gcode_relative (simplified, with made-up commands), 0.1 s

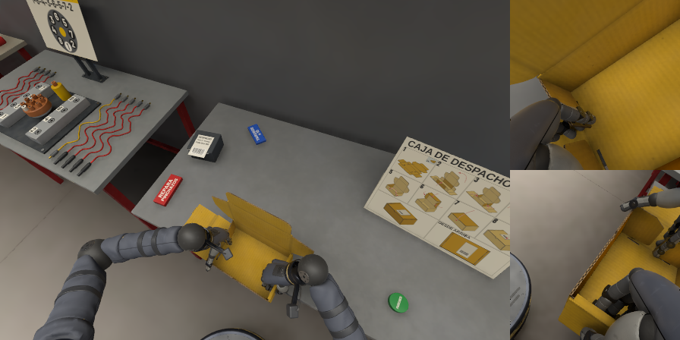R 420 -49 843, -18 -13 -97, -6 99 -12, 4, tips 18 41 121, 19 60 125, 4 59 124, -12 57 122, -27 58 109. L 440 167 846, -36 -2 -93, -93 1 36, 96, tips 14 16 121, 22 -104 125, 2 -106 125, -13 -100 122, -28 -100 105. Base. Camera 315 -111 1702, 46 31 -83, 45 -89 -8

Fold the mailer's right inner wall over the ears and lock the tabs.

T1 G91 G1 X-1.8 Y1.6 Z-1.7 A1.0 B2.2 C-0.2 S0.0
T1 M100 (thumb) -0.3 -3.7 2.6
T1 M100 (index) 0.4 3.2 1.5
T1 M100 (middle) 0.4 0.7 1.2
T1 M100 (ring) -0.6 1.0 0.3
T2 G91 G1 X0.1 Y0.2 Z3.7
T2 M100 (thumb) 0.2 0.9 -0.2
T2 M100 (index) 0.5 -2.0 -0.2
T2 M100 (middle) -0.2 -2.5 -0.6
T2 M100 (ring) 0.0 -2.1 -0.5
T2 M100 (little) 0.0 -2.0 -1.0
